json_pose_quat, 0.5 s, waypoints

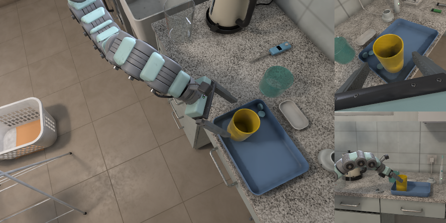R 784 293 111, 51 58 -63, 75 -66 1, 104. Base. Camera 924 80 695, -38 8 -92, 41 91 -8
{"arm": {"position": [0.784, 0.293, 0.111], "rotation": [0.175, -0.822, -0.376, -0.391], "gripper": 0.104}, "base": [0.000, 0.000, 0.000]}

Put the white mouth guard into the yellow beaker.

{"arm": {"position": [0.688, 0.257, 0.093], "rotation": [0.153, -0.848, -0.334, -0.382], "gripper": 0.056}}
